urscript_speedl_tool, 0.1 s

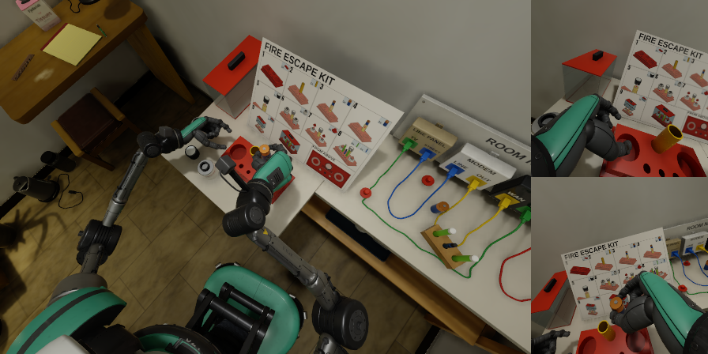R -72 534 255, -34 65 69, 90 0 44, 10, tips 15 29 124, 15 64 125, 7 45 63, -10 43 56, -22 42 51. L -217 655 368, 77 62 -18, -23 1 -97, 28, tips 15 -17 124, 15 -77 126, 6 -44 74, -10 -40 66, -21 -39 59. Base. Camera 754, -12 94 33, 99 13 0

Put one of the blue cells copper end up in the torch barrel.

speedl(in_tool([0.023, -0.039, 0.225, 0.09, -0.02, -0.09]), a=5) # right
rq_move(255) # right
set_thumb([0.000, 0.000, 0.000]) # right
set_index([0.000, 0.000, 0.000]) # right
set_middle([0.000, 0.000, 0.000]) # right
set_ring([0.000, 0.000, 0.000]) # right
set_little([0.000, 0.000, 0.000]) # right
speedl(in_tool([0.000, 0.000, 0.000, 0.00, 0.00, 0.00]), a=5) # left
rq_move(182) # left
set_thumb([0.000, 0.000, 0.000]) # left
set_index([0.000, 0.000, 0.000]) # left
set_middle([0.000, 0.000, 0.000]) # left
set_ring([0.000, 0.000, 0.000]) # left
set_little([0.000, 0.000, 0.000]) # left
set_base([0.000, 0.000, 0.00])
